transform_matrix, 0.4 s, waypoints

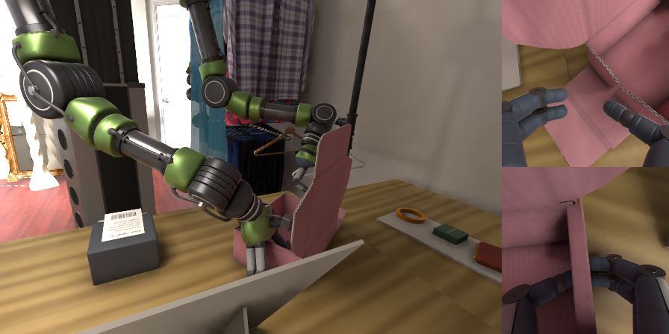R 578 -11 808, 48 0 -88, 1 -100 1, 4, tips 0 -10 128, 12 10 130, -12 11 131. L 545 277 881, 50 -23 -83, -67 -71 -21, 42, tips 0 30 130, 12 -29 131, -12 -29 131. Base. Camera 755 -370 1174, -55 77 -32, 80 60 4
right matrix: 0.875 0.014 0.483 0.578 0.016 -1.000 0.000 -0.011 0.483 0.008 -0.875 0.808; gripper: 0.004; thumb: 0.000 -0.010 0.128; index: 0.012 0.010 0.130; middle: -0.012 0.011 0.131
left matrix: 0.546 -0.670 0.503 0.545 -0.660 -0.714 -0.233 0.277 0.515 -0.205 -0.832 0.881; gripper: 0.042; thumb: 0.000 0.030 0.130; index: 0.012 -0.029 0.131; middle: -0.012 -0.029 0.131
base: 0.000 0.000 0.000

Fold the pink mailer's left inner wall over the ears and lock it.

right matrix: 0.860 0.021 0.510 0.579 0.020 -1.000 0.007 -0.012 0.510 0.004 -0.860 0.801; gripper: 0.000; thumb: 0.000 0.002 0.120; index: 0.012 0.000 0.125; middle: -0.012 0.000 0.125
left matrix: 0.038 -0.865 0.500 0.541 -0.890 -0.257 -0.378 0.307 0.455 -0.430 -0.780 0.872; index: 0.012 -0.029 0.130; middle: -0.012 -0.029 0.130
